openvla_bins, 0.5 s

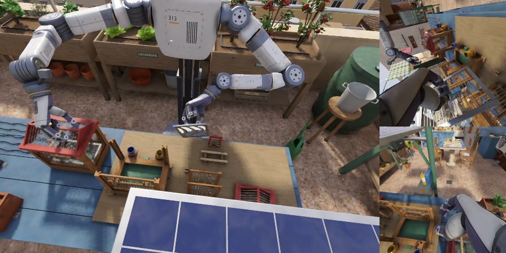R -416 16 656, 53 54 66, -29 84 -45, 29, tips 15 25 125, 24 69 126, 6 69 125, -10 40 66, -21 39 59. L 13 -1 786, -9 98 -16, 99 7 -13, 7, tips 15 -34 124, 24 -56 125, 7 -57 125, -10 -42 56, -22 -42 51. Base. Camera 923, 3 -59 -81

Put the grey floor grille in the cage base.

128 128 128 128 128 128 76 128 128 128 128 128 128 128 128 128 128 128 128 128 128 128 77 125 101 153 33 145 0 128 128 128 128 128 128 128 128 128 128 128 128 128 128 128 128 128 128
